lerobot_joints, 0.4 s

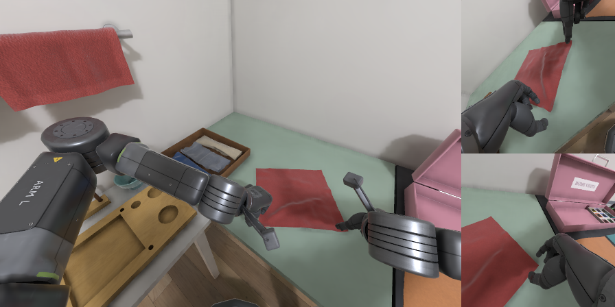R joints 99 60 -98 142 48 -103 150, 418 -248 824, 29 20 -94, 46 -89 -5, 21, tips 15 22 125, 15 73 126, 7 43 75, -10 40 66, -21 39 59. L joints 107 30 -103 131 52 -66 75, 394 -2 821, 0 0 -100, -80 59 0, 22, tips 15 -21 124, 15 -72 125, 7 -43 74, -10 -40 66, -21 -39 60. Torso joints 174. Base. Head 12 32. Camera 170 17 1262, 73 17 -66, 20 -98 -4
{"right_j1.pos": 98.9, "right_j2.pos": 59.9, "right_j3.pos": -98.4, "right_j4.pos": 142.1, "right_j5.pos": 47.8, "right_j6.pos": -103.4, "right_j7.pos": 149.8, "right_grip.pos": 22, "right_thumb_x.pos": 14.9, "right_thumb_y.pos": 21.5, "right_thumb_z.pos": 124.7, "right_index_x.pos": 15.1, "right_index_y.pos": 72.8, "right_index_z.pos": 125.6, "right_middle_x.pos": 6.5, "right_middle_y.pos": 43.2, "right_middle_z.pos": 74.5, "right_ring_x.pos": -10.0, "right_ring_y.pos": 39.9, "right_ring_z.pos": 66.4, "right_little_x.pos": -21.5, "right_little_y.pos": 39.1, "right_little_z.pos": 59.5, "left_j1.pos": 106.5, "left_j2.pos": 29.9, "left_j3.pos": -102.5, "left_j4.pos": 131.0, "left_j5.pos": 51.7, "left_j6.pos": -65.8, "left_j7.pos": 75.5, "left_grip.pos": 23, "left_thumb_x.pos": 14.9, "left_thumb_y.pos": -21.2, "left_thumb_z.pos": 124.1, "left_index_x.pos": 14.7, "left_index_y.pos": -72.5, "left_index_z.pos": 125.4, "left_middle_x.pos": 6.6, "left_middle_y.pos": -43.3, "left_middle_z.pos": 73.6, "left_ring_x.pos": -9.8, "left_ring_y.pos": -39.9, "left_ring_z.pos": 65.9, "left_little_x.pos": -21.1, "left_little_y.pos": -39.4, "left_little_z.pos": 59.5, "t1.pos": 174.4, "forward.pos": 0.0, "left.pos": 0.0, "turn_left.pos": 0.0, "pan.pos": 11.6, "tilt.pos": 31.5}

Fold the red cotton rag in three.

{"right_j1.pos": 101.9, "right_j2.pos": 63.1, "right_j3.pos": -96.6, "right_j4.pos": 141.7, "right_j5.pos": 50.2, "right_j6.pos": -98.6, "right_j7.pos": 138.4, "right_grip.pos": 22, "right_thumb_x.pos": 15.1, "right_thumb_y.pos": 21.6, "right_thumb_z.pos": 124.7, "right_index_x.pos": 14.8, "right_index_y.pos": 73.1, "right_index_z.pos": 125.0, "right_middle_x.pos": 6.5, "right_middle_y.pos": 44.0, "right_middle_z.pos": 74.1, "right_ring_x.pos": -10.0, "right_ring_y.pos": 39.9, "right_ring_z.pos": 66.5, "right_little_x.pos": -21.0, "right_little_y.pos": 39.2, "right_little_z.pos": 59.3, "left_j1.pos": 108.0, "left_j2.pos": 29.3, "left_j3.pos": -100.3, "left_j4.pos": 130.4, "left_j5.pos": 54.6, "left_j6.pos": -68.6, "left_j7.pos": 78.4, "left_grip.pos": 22, "left_thumb_x.pos": 15.0, "left_thumb_y.pos": -21.3, "left_thumb_z.pos": 124.2, "left_index_x.pos": 14.7, "left_index_y.pos": -72.7, "left_index_z.pos": 125.4, "left_middle_x.pos": 6.6, "left_middle_y.pos": -43.7, "left_middle_z.pos": 73.0, "left_ring_x.pos": -9.8, "left_ring_y.pos": -39.9, "left_ring_z.pos": 65.7, "left_little_x.pos": -21.3, "left_little_y.pos": -39.4, "left_little_z.pos": 58.9, "t1.pos": 174.4, "forward.pos": 0.1, "left.pos": 0.1, "turn_left.pos": 0.0, "pan.pos": 11.6, "tilt.pos": 31.5}
